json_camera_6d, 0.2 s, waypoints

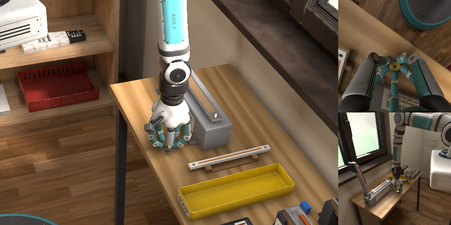R -4 82 1534, -7 77 63, -3 -63 77, 25, tips 0 -20 146, 20 -7 146, 13 16 146, -12 16 146, -20 -6 147. Base. Camera 1051, 7 -77 -63
{"arm": {"position": [-0.004, 0.082, 1.534], "rotation": [-0.997, -0.035, -0.071, -0.033, -0.635, 0.772], "gripper": 0.025, "thumb": [0.000, -0.020, 0.146], "index": [0.020, -0.007, 0.146], "middle": [0.013, 0.016, 0.146], "ring": [-0.012, 0.016, 0.146], "little": [-0.020, -0.006, 0.147]}, "base": [0.000, 0.000, 0.000]}

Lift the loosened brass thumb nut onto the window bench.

{"arm": {"position": [-0.004, 0.081, 1.534], "rotation": [-0.997, -0.034, -0.072, -0.034, -0.635, 0.772], "gripper": 0.030, "thumb": [0.000, -0.025, 0.146], "index": [0.024, -0.008, 0.145], "middle": [0.015, 0.020, 0.146], "ring": [-0.014, 0.019, 0.146], "little": [-0.024, -0.008, 0.146]}, "base": [0.000, 0.000, 0.000]}
